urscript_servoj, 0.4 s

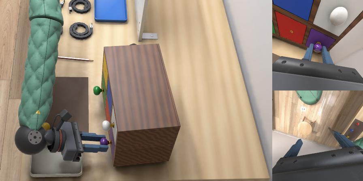R joints 107 27 -85 122 -71 93 -84, 541 48 400, 0 0 -100, 0 100 0, 110. L joints 80 39 -106 77 19 -93 -53, 984 465 71, 44 84 -32, 90 -40 19, 29. Torso joints 677. Camera 1497 42 1222, -42 43 -80, 61 79 10
servoj([1.8675, 0.4675, -1.4769, 2.1270, -1.2338, 1.6224, -1.4622]) # right
rq_move(0) # right
servoj([1.4031, 0.6766, -1.8477, 1.3423, 0.3238, -1.6311, -0.9168]) # left
rq_move(188) # left
set_torso([0.677])

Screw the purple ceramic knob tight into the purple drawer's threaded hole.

servoj([1.5350, 0.6328, -2.0824, 1.3395, 0.4636, -1.5792, -1.7707]) # left
rq_move(197) # left
